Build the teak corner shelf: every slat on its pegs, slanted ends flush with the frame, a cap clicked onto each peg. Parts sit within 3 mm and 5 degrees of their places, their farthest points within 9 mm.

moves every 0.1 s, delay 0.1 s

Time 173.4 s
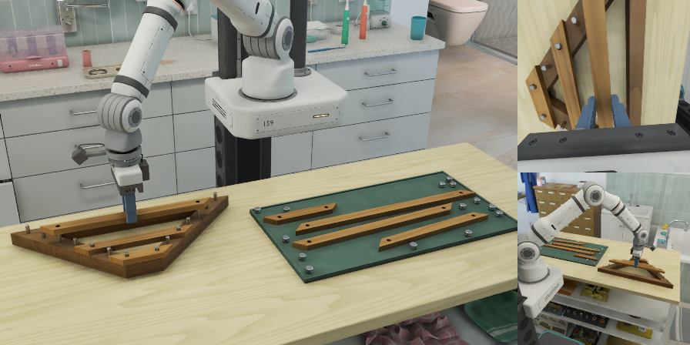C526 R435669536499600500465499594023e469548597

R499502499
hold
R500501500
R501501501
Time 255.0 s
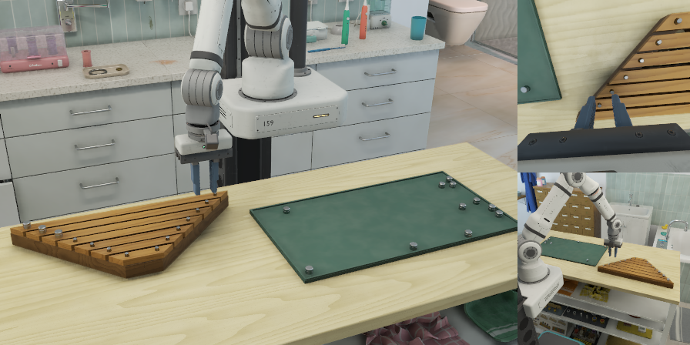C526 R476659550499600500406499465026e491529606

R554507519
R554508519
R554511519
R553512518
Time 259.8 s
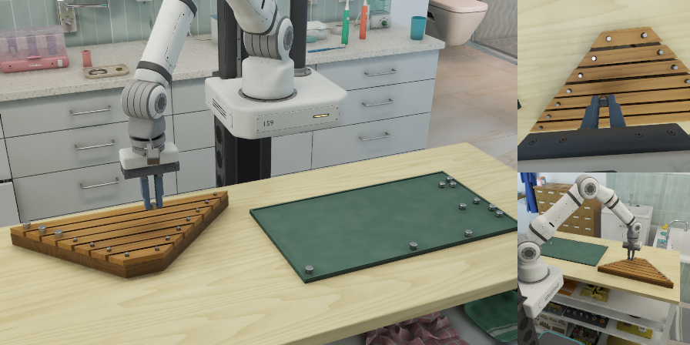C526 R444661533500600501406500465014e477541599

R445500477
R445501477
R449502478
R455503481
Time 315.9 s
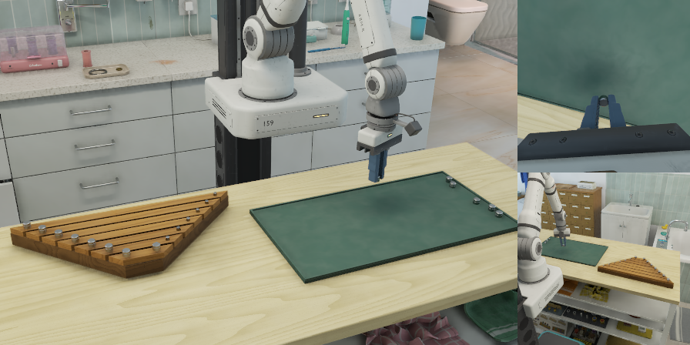C526 R568664573500600500429500430014e542526616

R446496475500506501500
R447496475500505501500
R447497474499505501500
R447497474499506500500
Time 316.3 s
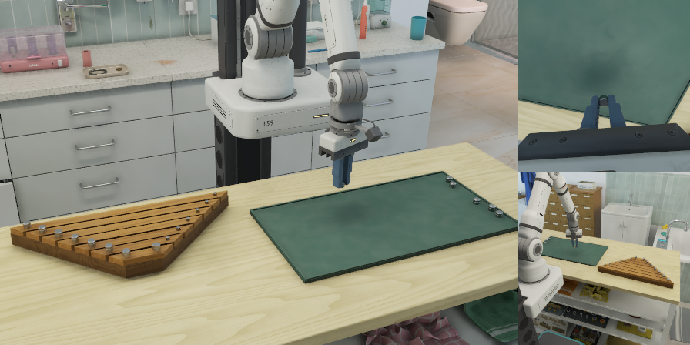C526 R546663563500600501424500436014e529526611

R446497475500506500500
R446497475500506500500
R446498475500506501500
R447498474500506501500
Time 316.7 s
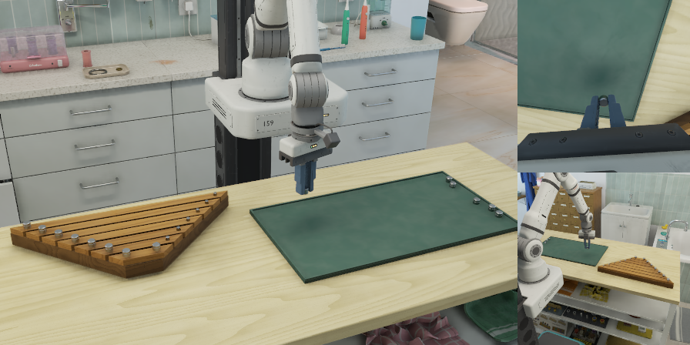C526 R525662553500600500419500442014e517527607

R447499474500506501500
R447499475499506500500
R446499475499506500500
R446499475500506501500
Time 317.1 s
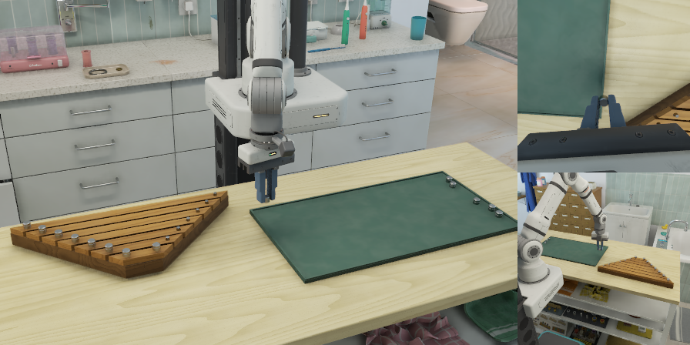C526 R503661543500600500414500449014e506530602

R447500474500506501500
R447500474500506501500
R447500475499506500500
R447500475499505500500
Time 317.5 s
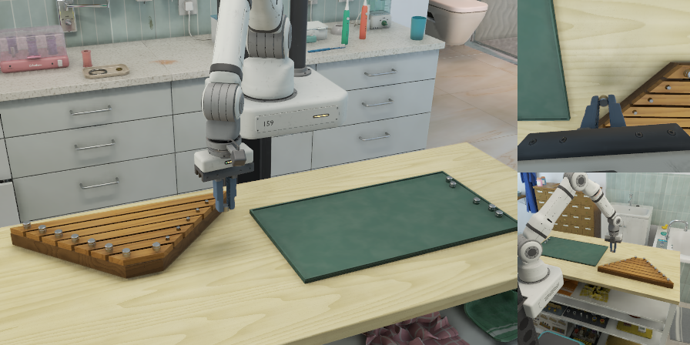C526 R482661533500600501410500456014e495536598

R451501477500505500500
R456502479500505501500
R466503484500504501500
R477503489
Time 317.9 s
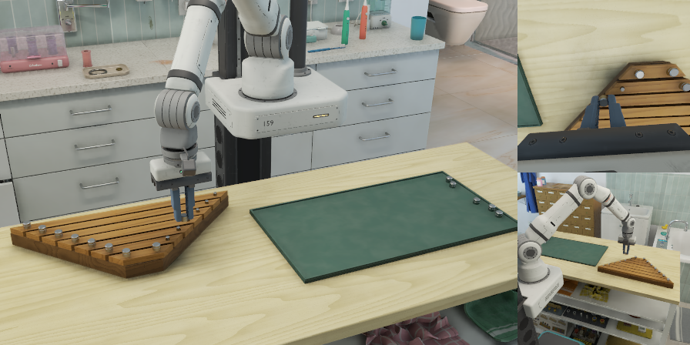C526 R462662523500600501407500463014e484545593

R488502495499501500500
hold
R500499500
R501499500
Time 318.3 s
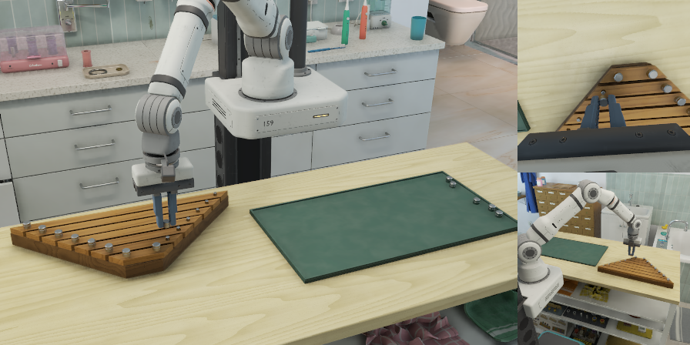C526 R456663521499600500406499465014e481548592

hold
hold
R500506500
R500513500
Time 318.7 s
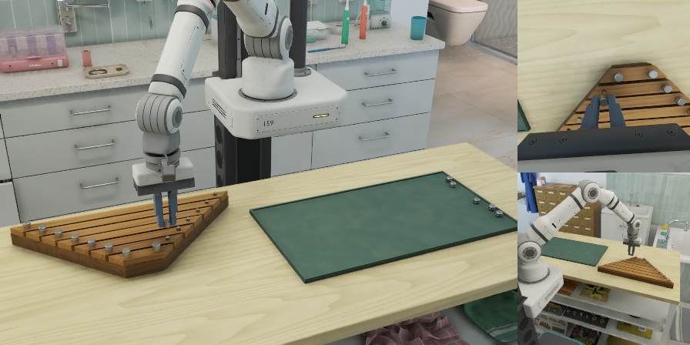C526 R456663521499600500406499465014e481548592

R500516500
R500512500
R500508500
R500505500
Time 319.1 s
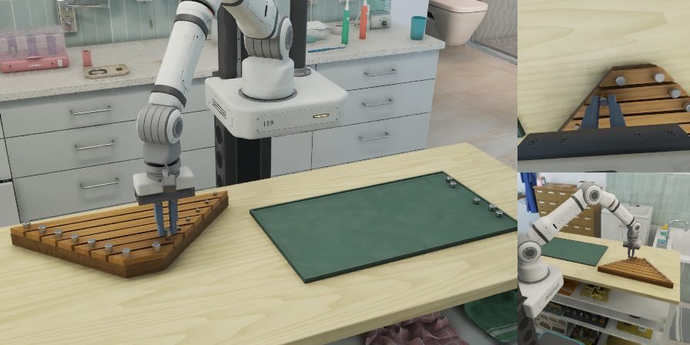C526 R456668521499600500406499465014e481551590

hold
R500501500
hold
R500501501
hold
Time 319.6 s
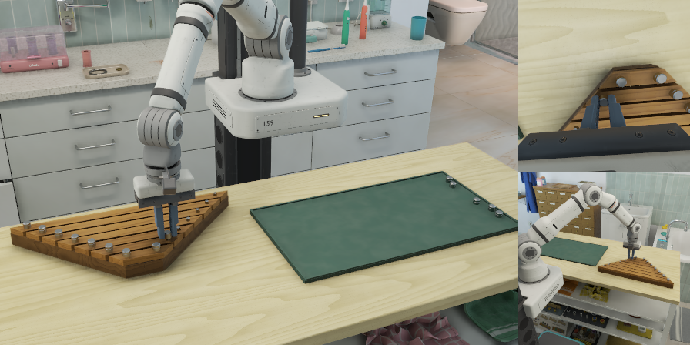C526 R456669520499600500406499465014e480552589

R499501501
R499502500
R500503500
hold
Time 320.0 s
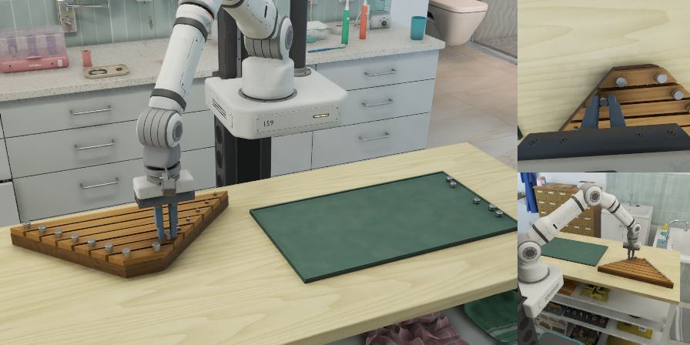C526 R456670521500600500406499465014e480552589

hold
R500500500
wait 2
R500500500501500500512
hold
